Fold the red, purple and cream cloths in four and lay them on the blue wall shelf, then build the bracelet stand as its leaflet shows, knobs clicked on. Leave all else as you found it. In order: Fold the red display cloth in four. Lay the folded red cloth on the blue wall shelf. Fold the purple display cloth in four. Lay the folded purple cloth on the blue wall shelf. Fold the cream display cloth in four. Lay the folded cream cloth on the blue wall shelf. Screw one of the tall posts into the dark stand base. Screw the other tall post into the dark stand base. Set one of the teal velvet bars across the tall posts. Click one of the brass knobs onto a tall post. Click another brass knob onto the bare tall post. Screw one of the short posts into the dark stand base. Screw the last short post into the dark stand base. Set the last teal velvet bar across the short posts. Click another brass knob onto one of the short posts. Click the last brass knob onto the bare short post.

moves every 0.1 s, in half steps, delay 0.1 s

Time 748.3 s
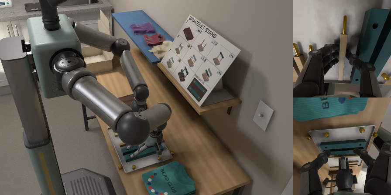C538 R510748472489596525407499463060t500460645i523602630m500538646r477603629e493640396 L496771509500600500539500408015t500518645i523485647m500485647r477484646e469664568

Lt500499500i500505500m500502500r500505500
Lt500494498i500503499m500502499r500502499
Lt500484493i500507497m500507497r500506497
Lt500475488i500511495m500512495r500511495
Lt500474486i500513494m500513494r500513494
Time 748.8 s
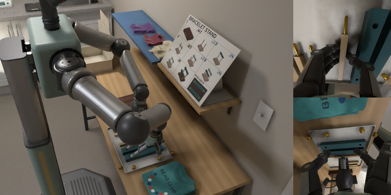C538 R510748472489596525407499463060t500460645i523602630m500538646r477603629e493640396 L496771509500600500539500408012t500517645i523487647m500487647r477487646e469664568

Li500514494m500514494
hold
hold
hold
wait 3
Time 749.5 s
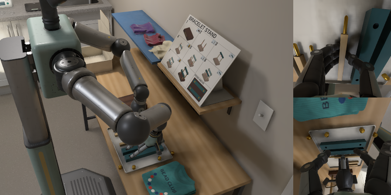C538 R510748472489596525407499463060t500460645i523602630m500538646r477603629e493640396 L496771509500600500539500408010t500515644i523488646m500487646r477487646e469664568

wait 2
L497494500
L497486500
L499476501
L497466503
L494454503500498500500
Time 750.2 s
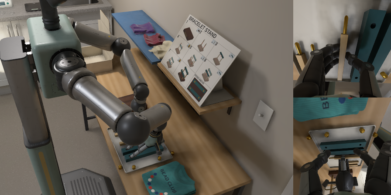C538 R510748472489596525407499463060t500460645i523602630m500538646r477603629e493640396 L496769509500600500539500408010t500515644i523488646m500487646r477487646e469663569

L495446506500494500500
L489448517500488500500
L484450526500484500500
L477452536500484500500e505462538
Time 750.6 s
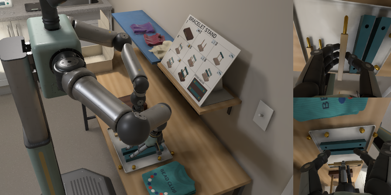C538 R510748472489596525407499463060t500460645i523602630m500538646r477603629e493640396 L495758511501600500543500410010t500515644i523488646m500487646r477487646e470658574

L473454543501484501500e504452542
L470458543501484501500e501452542
L472462542500484500500e498456542
L473466538499478501500e497456538
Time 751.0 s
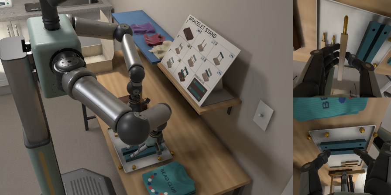C538 R510748472489596525407499463060t500460645i523602630m500538646r477603629e493640396 L489749519500600500554500416010t500515644i523488646m500487646r477487646e471649583

L473468532499470501500e497460530
L474470528500468500500e495472526
L475474526500468500500e496472521
L477478522500472500500e498468517
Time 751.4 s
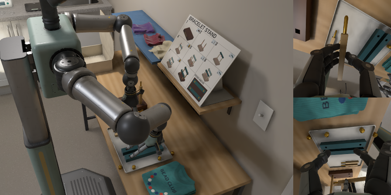C538 R510748472489596525407499463060t500460645i523602630m500538646r477603629e493639396 L484742526500600500570500428010t500515644i523488646m500487646r477487646e470640591

L481484518501478501500e499478513
L485490510500484503500e497492509
L489494506499490501500
hold
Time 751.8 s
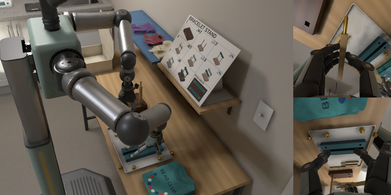C538 R510748472489596525407499463060t500460645i523602630m500538646r477603629e493640395 L480738530500600500581500442010t500515644i523488646m500487646r477487646e469636594

hold
Lt500476488r500514494
hold
L496498502500498500500
L493494507495488506500
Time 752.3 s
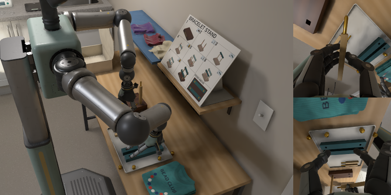C538 R510748472489596525407499463060t500460645i523602630m500538646r477603629e493640395 L480738530500600500582500443010t500515644i523488646m500487646r477487646e469636595

L489492512486476512500
L488492513481470515500
L488492513481468515500
L488492513482470516500
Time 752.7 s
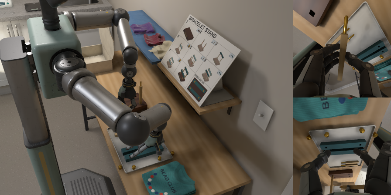C538 R510748472489596525407499463060t500460645i523602630m500538646r477603629e493640395 L478737532492599489591503459010t500515644i523488646m500487646r477487646e465638603

L488492510484470517500
L488492510484470517500
L489492512485470519500
L488492513485470519500
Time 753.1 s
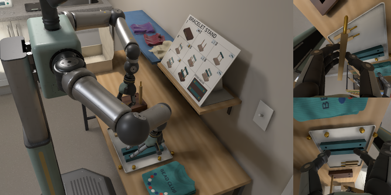C538 R510748472489596525407499463060t500460645i523602630m500538646r477603629e493640395 L476735534484595474597511480010t500515644i523488646m500487646r477487646e459643614

L488494513485470519500
L488494513485470519500
L489494512486470520500
L490494513488470522500
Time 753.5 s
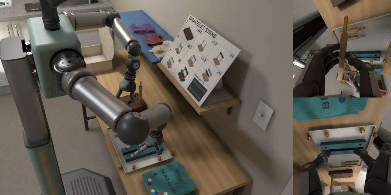C538 R510748472489596525407499463060t500460645i523602630m500538646r477603629e493640395 L473734536478589460597524500010t500515644i523488646m500487646r477487646e452648623

L490496513488472522500
L490498513488472522500
L489496514487472523500
L488496513487472523500e465516525
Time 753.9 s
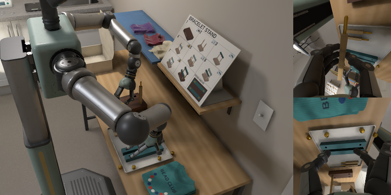C538 R510748472489596525407499463060t500460645i523602630m500538646r477603629e493640395 L472733538474581447590541518010t500515644i523488646m500487646r477487646e445652630

L490496513487472523500
L490496513488472524500
L490498513488474524500
L489498514488474524500
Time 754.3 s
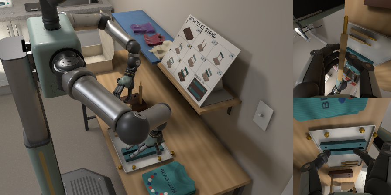C538 R510748472489596525407499463060t500460645i523602630m500538646r477603629e493640395 L470732541473570434575558531010t500515644i523488646m500487646r477487646e437657635

L489498514489474526500
L492496514489474526500
L490498513489474526500
L489498514489476526500
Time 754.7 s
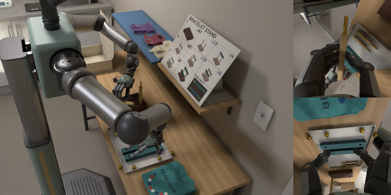C538 R510748472489596525407499463060t500460645i523602630m500538646r477603629e493640395 L469732543475559423555574539010t500515644i523488646m500487646r477487646e429661638

L489498514488476527500
L490498513489476526500
L490498513491476527500
L490498513490476529500
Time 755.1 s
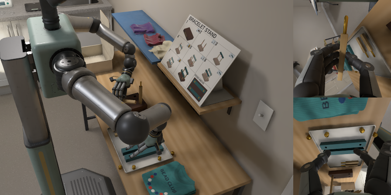C538 R510748472489596525407499463060t500460645i523602630m500538646r477603629e493640395 L467731546479548415532586540010t500515644i523488646m500487646r477487646e421665641

L490500513488476530500
L490500513488478530500
L492500514490478529500
L492500514490478529500
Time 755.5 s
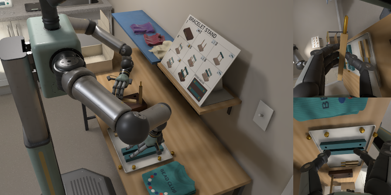C538 R510748472489596525407499463060t500460645i523602630m500538646r477603629e493640395 L466731549484537408505593536010t500515644i523488646m500487646r477487646e414669643

L489500514488478530500
L490500513488478530500
L492500514488478530500
L490500513490480529500
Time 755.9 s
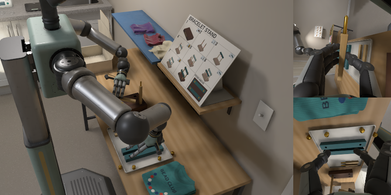C538 R510748472489596525407499463060t500460645i523602630m500538646r477603629e493640395 L464731552493526404478594527010t500515644i523488646m500487646r477487646e405673644

L490502513488480530500
L493502513488480530500e468508502
L492502514488480530500
L490500513488482530500
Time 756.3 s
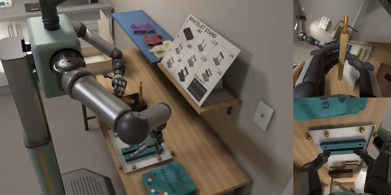C538 R510748472489596525407499463060t500460645i523602630m500538646r477603629e493640395 L463732554503518402454588514010t500515644i523488646m500487646r477487646e397675644

L490500513487482532500t500477489i500515493
L492500512487482532500
L493502513487482532500
L493500513487482532500
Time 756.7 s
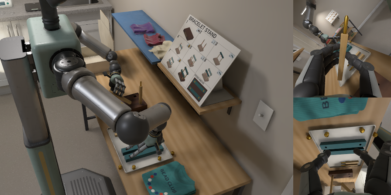C538 R510748472489596525407499463060t500460645i523602630m500538646r477603629e493640395 L462732557513510401433575499010t500515644i523488646m500487646r477487646e389677644

L492500512487482532500
L492502512485482530500
L495502511485484530500
L495502511487484532500
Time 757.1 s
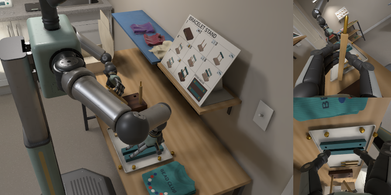C538 R510748472489596525407499463060t500460645i523602630m500538646r477603629e493640395 L461732560524504403419556482010t500515644i523488646m500487646r477487646e381679643

L495504511487484532500
L493504510485484530500
L495504509484484532500
L496504510485486533500
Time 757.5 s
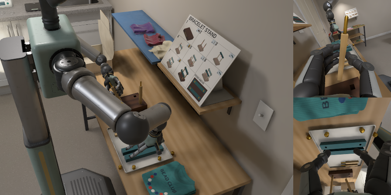C538 R510748472489596525407499463060t500460645i523602630m500538646r477603629e493640395 L461733562535501406411533468010t500515644i523488646m500487646r477487646e374680641

L496506510484486532500
L498506511484486532500
L496506510485488530500
L497504506491494519500e493496499
